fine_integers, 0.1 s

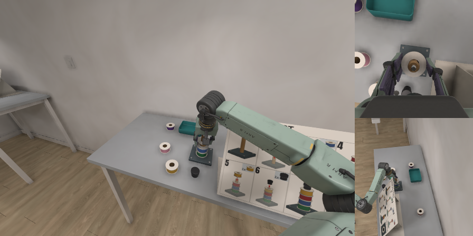R 707 -28 100, 37 -1 -93, -1 -100 0, 54. Base. Camera 245 16 483, 85 15 -50, 18 -98 0
70652,-2764,9976,30785,-192,5985,5353,0,0,0

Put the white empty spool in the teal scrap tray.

70656,-2763,10172,30542,-1802,5935,4787,-1,0,0
